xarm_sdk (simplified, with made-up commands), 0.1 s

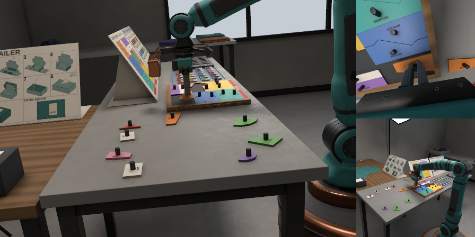R 606 59 55, 0 0 -100, -18 98 0, 11. Camera 378 1248 331, 21 -93 -30, -98 -19 -9
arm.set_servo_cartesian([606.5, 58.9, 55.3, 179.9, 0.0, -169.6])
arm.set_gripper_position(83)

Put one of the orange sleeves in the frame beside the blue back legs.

arm.set_servo_cartesian([606.1, 58.4, 42.6, 179.9, 0.1, -169.6])
arm.set_gripper_position(60)
